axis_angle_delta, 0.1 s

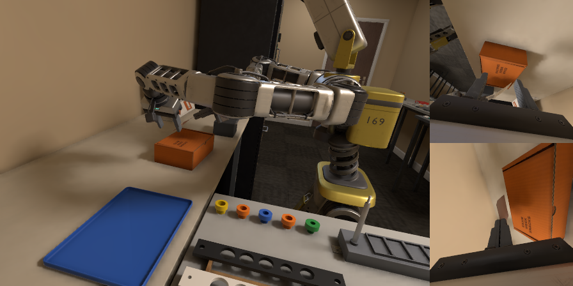R 509 30 1037, 87 2 -50, -50 0 -87, 0. L 543 187 1028, 0 -57 -82, 100 0 0, 58. Base. Camera 156 906 1277, 28 -90 -34, -94 -33 9

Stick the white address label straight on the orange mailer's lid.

right position: -0.1 0.1 -1.8; rotation: -0.23 0.86 0.45 0.1; gripper: 0.0
left position: 0.9 -2.7 -0.9; rotation: -0.02 0.03 1.00 0.2; gripper: 4.2
base: 0.0 0.0 0.0
